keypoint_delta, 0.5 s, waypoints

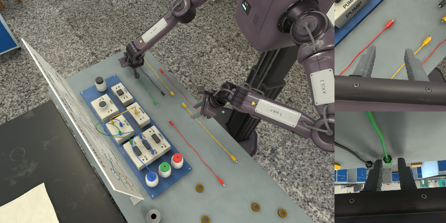R -232 1027 988, -40 63 67, -86 0 -51, 23. L 130 897 554, -53 84 13, 23 0 97, 46. Base. Camera 1046, 1 85 52, 100 -1 0

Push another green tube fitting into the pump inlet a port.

R500506502480499489519499512 L500500500 B500500500
